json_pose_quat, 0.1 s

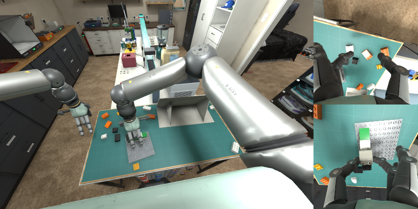R 429 76 122, -1 0 -100, -98 -18 1, 24, tips 0 -21 144, 23 78 145, 0 21 146, -23 81 144. L 544 352 140, 0 0 -100, 99 17 0, 60, tips 0 39 145, 23 -101 131, 0 -38 146, -23 -101 130. Base. Camera 133 -9 696, 64 -10 -76, -15 -99 0
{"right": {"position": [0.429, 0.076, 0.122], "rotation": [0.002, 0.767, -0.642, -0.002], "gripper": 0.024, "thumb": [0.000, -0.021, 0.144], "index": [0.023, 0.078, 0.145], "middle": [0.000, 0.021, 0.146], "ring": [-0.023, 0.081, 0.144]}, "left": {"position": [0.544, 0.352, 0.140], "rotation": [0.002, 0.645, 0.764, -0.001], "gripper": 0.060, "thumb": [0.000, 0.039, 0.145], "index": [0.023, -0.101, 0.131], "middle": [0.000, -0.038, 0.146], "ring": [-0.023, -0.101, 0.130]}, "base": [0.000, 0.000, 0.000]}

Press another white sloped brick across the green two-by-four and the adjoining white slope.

{"right": {"position": [0.429, 0.075, 0.112], "rotation": [0.014, 0.767, -0.642, -0.010], "gripper": 0.010, "thumb": [0.000, 0.009, 0.129], "index": [0.023, 0.079, 0.145], "middle": [0.000, -0.024, 0.119], "ring": [-0.023, 0.080, 0.145]}, "left": {"rotation": [0.002, 0.645, 0.764, 0.000], "thumb": [0.000, 0.040, 0.145], "index": [0.023, -0.104, 0.129], "middle": [0.000, -0.039, 0.146], "ring": [-0.023, -0.103, 0.130]}}
